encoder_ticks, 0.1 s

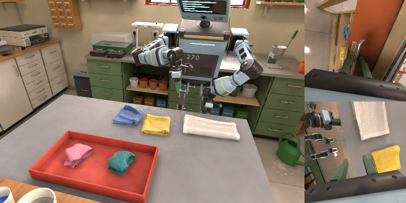R joints 98 30 -66 97 81 -97 -27, 518 -112 976, 3 18 -98, 100 0 3, 44. L joints 105 11 -141 109 -164 74 47, 459 96 724, 70 0 -71, 71 0 70, 24. Torso joints 435. Base. Camera 1545 -48 1476, -84 -18 -50, -22 97 2
3158,2395,1294,3156,2971,946,1735,44,3241,2171,448,3283,183,2890,2587,24,435,0,0,2048

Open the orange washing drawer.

3158,2394,1294,3156,2971,946,1735,44,3243,2173,446,3284,178,2886,2586,17,435,0,0,2048
